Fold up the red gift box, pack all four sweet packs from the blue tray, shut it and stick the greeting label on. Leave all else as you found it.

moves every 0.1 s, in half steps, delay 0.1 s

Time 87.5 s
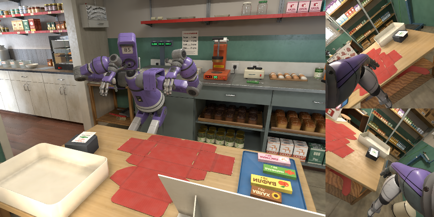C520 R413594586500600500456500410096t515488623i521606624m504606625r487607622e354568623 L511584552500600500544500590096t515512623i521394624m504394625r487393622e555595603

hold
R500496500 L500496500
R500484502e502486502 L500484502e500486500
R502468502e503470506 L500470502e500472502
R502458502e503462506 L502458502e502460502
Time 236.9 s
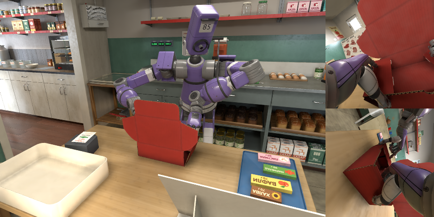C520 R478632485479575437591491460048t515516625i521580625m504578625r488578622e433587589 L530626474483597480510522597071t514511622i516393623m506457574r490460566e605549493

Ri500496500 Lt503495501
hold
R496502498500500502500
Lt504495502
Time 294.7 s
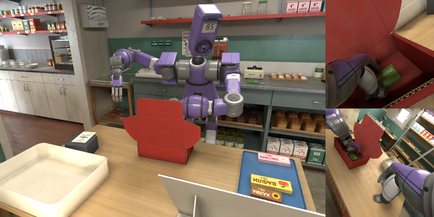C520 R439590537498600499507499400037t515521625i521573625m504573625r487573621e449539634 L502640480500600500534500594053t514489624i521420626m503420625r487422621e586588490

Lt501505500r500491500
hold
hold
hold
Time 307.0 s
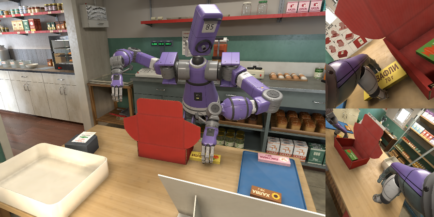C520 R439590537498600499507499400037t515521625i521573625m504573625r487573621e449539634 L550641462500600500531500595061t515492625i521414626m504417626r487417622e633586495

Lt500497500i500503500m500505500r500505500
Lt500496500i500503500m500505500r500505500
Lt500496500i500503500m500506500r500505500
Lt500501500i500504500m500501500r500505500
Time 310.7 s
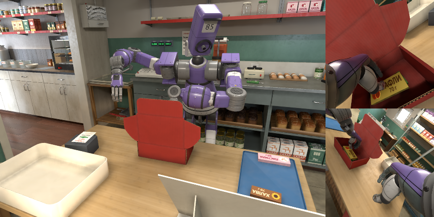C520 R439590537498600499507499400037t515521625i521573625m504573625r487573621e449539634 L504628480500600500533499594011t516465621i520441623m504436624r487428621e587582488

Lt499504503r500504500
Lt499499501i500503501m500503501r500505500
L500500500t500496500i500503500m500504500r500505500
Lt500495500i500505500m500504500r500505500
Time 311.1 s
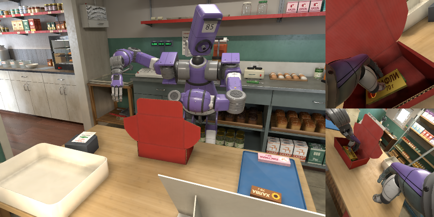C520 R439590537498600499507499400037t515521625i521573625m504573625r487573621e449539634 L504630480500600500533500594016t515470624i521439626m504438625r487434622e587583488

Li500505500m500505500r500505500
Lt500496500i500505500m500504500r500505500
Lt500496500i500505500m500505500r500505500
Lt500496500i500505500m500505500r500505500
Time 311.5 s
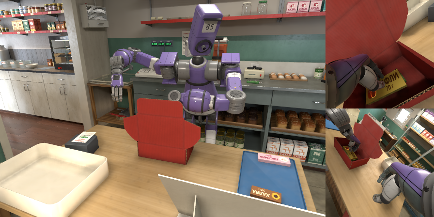C520 R439590537498600499507499400037t515521625i521573625m504573625r487573621e449539634 L504630480500600500533500594005t515464624i521445625m504443625r487440622e587583489

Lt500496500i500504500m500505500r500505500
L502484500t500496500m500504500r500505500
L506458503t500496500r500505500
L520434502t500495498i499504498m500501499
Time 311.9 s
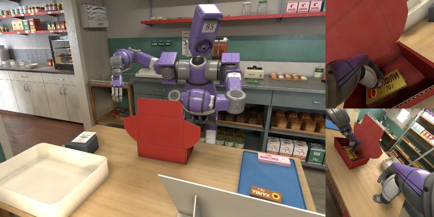C520 R439590537498600499507499400037t515521625i521573625m504573625r487573621e449539634 L504628480500600500533500594000t515460625i521449626m504449625r487446622e587581488

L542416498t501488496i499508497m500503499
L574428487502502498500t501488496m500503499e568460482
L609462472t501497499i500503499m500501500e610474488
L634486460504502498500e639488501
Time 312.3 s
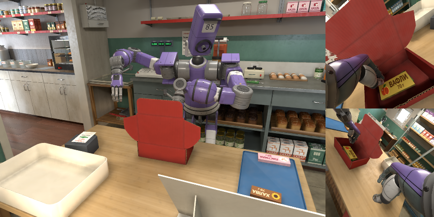C520 R439590537498600499507499400037t515521625i521573625m504573625r487573621e449539634 L516613478500600501534499594000t515458624i521449626m504451625r487449622e602575485

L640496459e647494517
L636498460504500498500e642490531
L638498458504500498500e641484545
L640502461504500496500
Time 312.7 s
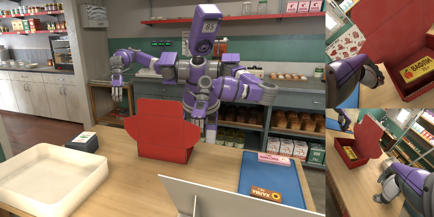C520 R439590537498600499507499400037t515521625i521573625m504573625r487573621e449539634 L546611470501600503534497594000t515459624i521449626m504451625r487449622e633572491

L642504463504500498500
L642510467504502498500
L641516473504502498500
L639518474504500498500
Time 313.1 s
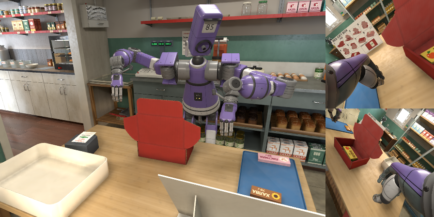C520 R439590537498600499507499400037t515521625i521573625m504573625r487573621e449539634 L577613462502600506535494593000t515459624i521449626m504451625r487449622e659569509

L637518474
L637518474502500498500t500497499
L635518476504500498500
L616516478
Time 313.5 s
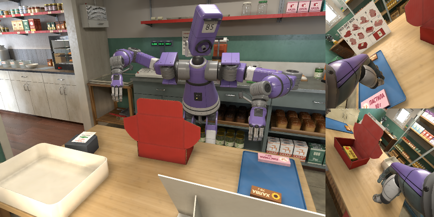C520 R439590537498600499507499400037t515521625i521573625m504573625r487573621e449539634 L607617457503600508535491593000t515459624i521449626m504451625r487449622e672564527

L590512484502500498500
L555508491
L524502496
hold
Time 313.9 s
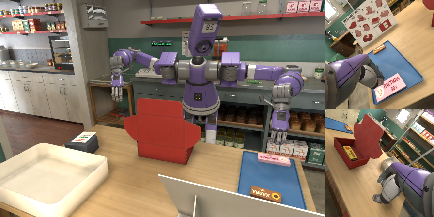C520 R439590537498600499507499400037t515521625i521573625m504573625r487573621e449539634 L623619454503599510535490593000t515459624i521449626m504451625r487449622e675561532

hold
Lt501496499
Lt501498500i499500500
Lt500509502i501487503m500492502r501504497
Lt500525504i502471504m499474505r503514483
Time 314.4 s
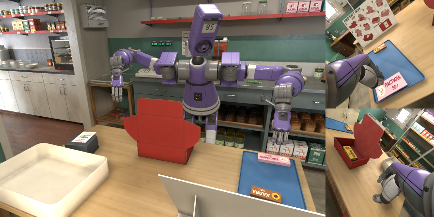C520 R439590537498600499507499400037t515521625i521573625m504573625r487573621e449539634 L624619454504599510535490593000t515460625i521446627m504449625r487450621e675561532

Lt501540502i502458501m501455503r503516461
Lt501540497i502461496m502456498r502506454
Lt500528496m503473497r500496466
Lt500516496i500488496m502486496
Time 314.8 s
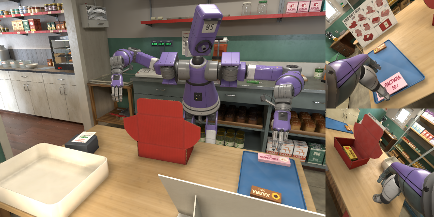C520 R439590537498600499507499400037t515521625i521573625m504573625r487573621e449539634 L624619454504599510535490593091t516505625i524399626m506400627r491462571e675561532

Lm501494498r499498495
Lt500503499
Li500499500
L500504500t500495501i500510501m500506500
L500510500t500489501i500516501m500512500
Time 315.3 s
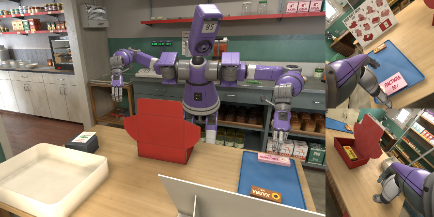C520 R439590537498600499507499400037t515521625i521573625m504573625r487573621e449539634 L624619454504599510535490593096t515512623i523395624m507394625r490460566e675561532

L500516500t500485501i500515501m500513500
L500520500t499487500i500506500m500512500
L500524500t499498500i500502500m500501500
L500526500t500494500i500506500m500504500r500499499
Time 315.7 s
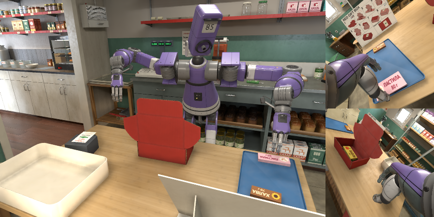C520 R439590537498600499507499400037t515521625i521573625m504573625r487573621e449539634 L624623454504599510535490593070t515496624i523411625m506410625r490460566e674562532

L500528500t500496500i500503500r501500500
L500526500m500505500
L500520500t500495500i500502500
L500518500t500499500i500499500m500502500
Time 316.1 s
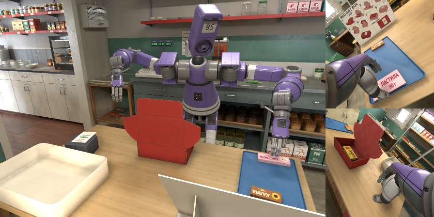C520 R439590537498600499507499400037t515521625i521573625m504573625r487573621e449539634 L624628454504599510535490593064t515492624i523415625m506413625r490460566e674563531

L500512500t500501500
Lt500502500
hold
hold
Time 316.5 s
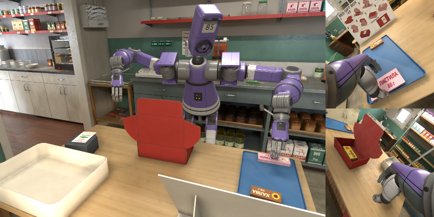C520 R439590537498600499507499400037t515521625i521573625m504573625r487573621e449539634 L624631454504599510535490593063t515492624i523414625m506414625r491460566e674564531

L500520500
L500538500
L500548500
L500544500
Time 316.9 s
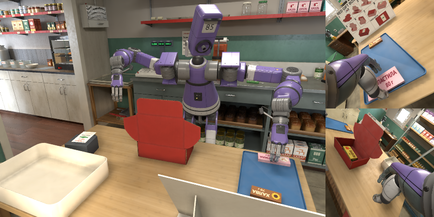C520 R439590537498600499507499400037t515521625i521573625m504573625r487573621e449539634 L624637454504599510535490593063t515492624i523414625m506414625r491460566e673565530

L500528500
hold
hold
Lt500495500i500505500m500505500
hold
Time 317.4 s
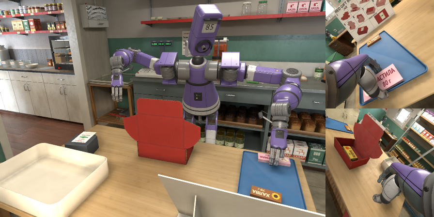C520 R439590537498600499507499400037t515521625i521573625m504573625r487573621e449539634 L623640454503600509535490593061t515491624i523415625m506415625r491460566e673566529

Lt500495500i500505500
Lt500501500i500505500m500505500
Lt500501500i500505500
L500504502i500505500m500504500
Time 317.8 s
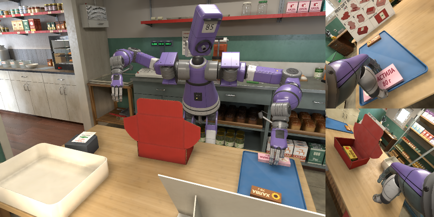C520 R439590537498600499507499400037t515521625i521573625m504573625r487573621e449539634 L623640454503600509535490593056t515491624i524418625m506422625r491460566e673566529

Li500505500m500499500
Li500505500
Li500505500
Li500505500
Li500505500
Li500505500
Li500505500
Li500505500
Lt500495500i500502500m500502500
Lt501490499i499504499m500504499r499500498
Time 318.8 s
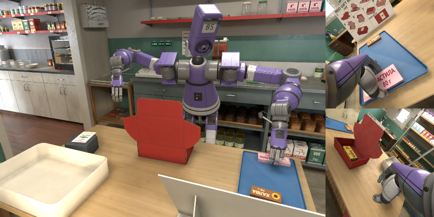C520 R439590537498600499507499400037t515521625i521573625m504573625r487573621e449539634 L623640454503600509535490593054t515491624i524422626m506421625r491460566e673566529

Lt501487499i499506499m500505499r500500497
Li499507499r500500497
Lt501488499i500509499m500506499r500500497
Lr500500497
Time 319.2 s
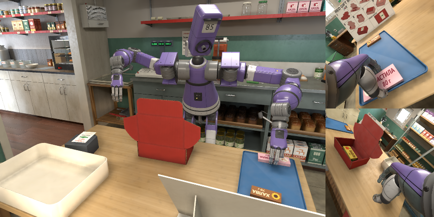C520 R439590537498600499507499400037t515521625i521573625m504573625r487573621e449539634 L623640454503600509535490593051t515489624i524422625m506422625r490460563e673566529

Lr500500497
hold
Li499508499r500499497
hold
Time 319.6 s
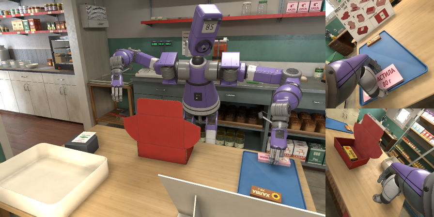C520 R439590537498600499507499400037t515521625i521573625m504573625r487573621e449539634 L623640454503600509535490593051t515489624i524423625m507423625r490460559e673566529

L500496502
L502482502r500499498
L500468500
L500462500
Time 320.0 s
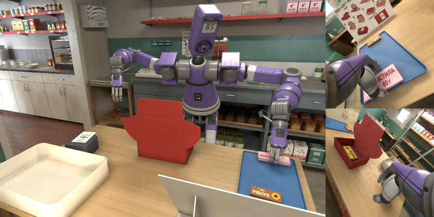C520 R439590537498600499507499400037t515521625i521573625m504573625r487573621e449539634 L624637454504599510535490593051t515489624i524423625m507423625r490458556e673565530

L500470500r500498499
L500486500
hold
hold
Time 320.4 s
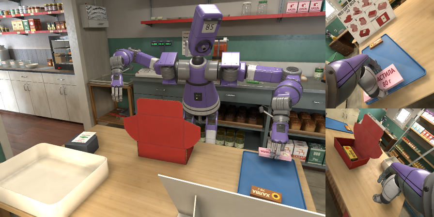C520 R439590537498600499507499400037t515521625i521573625m504573625r487573621e449539634 L624633454504599510535490593051t515489624i524423625m507423625r490457555e674564530

L500470500
L498440500
L492420501
L480418504
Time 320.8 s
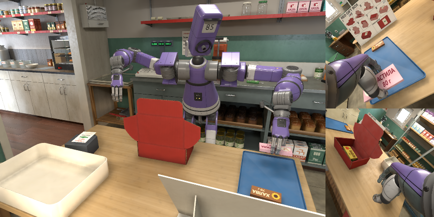C520 R439590537498600499507499400037t515521625i521573625m504573625r487573621e449539634 L623622454504599509535490593051t515489624i524423625m507423625r490456555e674562532

L447436509500500500500
L412460514498500500500
L396482517498500502500
L388490518498500502500
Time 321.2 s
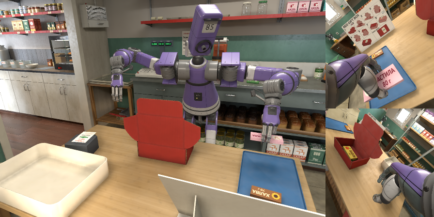C520 R439590537498600499507499400037t515521625i521573625m504573625r487573621e449539634 L607613457503600508535491593051t515489624i524423625m507423625r490456555e671565525

L386496520498500502500e454528432
L386496520e444526427
L386496520498500500500e433528424
L384498522498500502500e423530425
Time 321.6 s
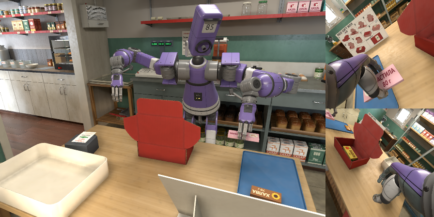C520 R439590537498600499507500400037t515521625i521573625m504573625r487573621e449540634 L582612461503600507535493593051t515489624i524423625m507423625r490456555e659571509

L386498522498498502500e418528430
L389498524e406520433
L387498526
L385498526
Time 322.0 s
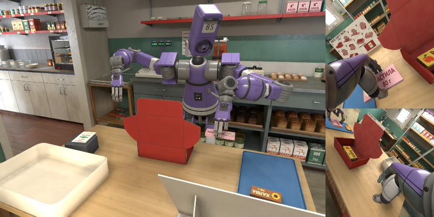C520 R439590537498600499507499400037t515521625i521573625m504573625r487573621e449539634 L557611466502600506534494594051t515489624i524423625m507423625r490456555e639576494

L389498526
L389498528502500498500e385504463
L389498530e384496471
L387498530502500500500
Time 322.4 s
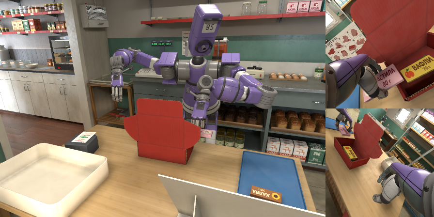C520 R439590537498600499507499400037t515521625i521573625m504573625r487573621e449539634 L533611472503600507534492594051t515489624i524423625m507423625r490456555e614577486

L387498530502500500500
L393502528502498500500
L401520525502500500500
L420540521502500500500e422510515
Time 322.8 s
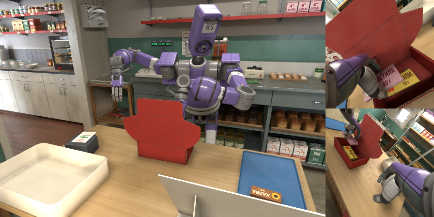C520 R439590537498600499507499400037t515521625i521573625m504573625r487573621e449539634 L510613478503600509533490594051t515489624i524423625m507423625r490456555e590578486

L455560512e463522513
L484572505e493534511
L500568500e507534509
L502552498
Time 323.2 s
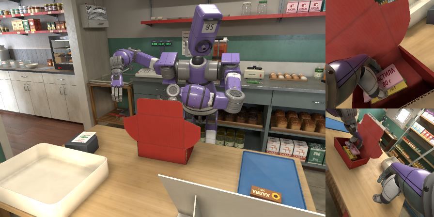C520 R439590537498600499507499400037t515521625i521573625m504573625r487573621e449539634 L503626480503599510533490594051t515489624i524423625m507423625r490456555e585584489

L502540498
L502530500
L500514500
hold
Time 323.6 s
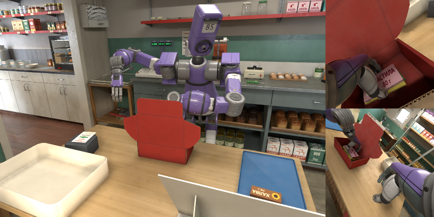C520 R439590537498600499507499400037t515521625i521573625m504573625r487573621e449539634 L504633480503599510533490594051t515489624i524423625m507423625r490456555e586587490

L500500500
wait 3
L500500500t501494500i500504500m500503500
Lt501500500i500501500m500501500
L500502500t500501500i500499500m500499500
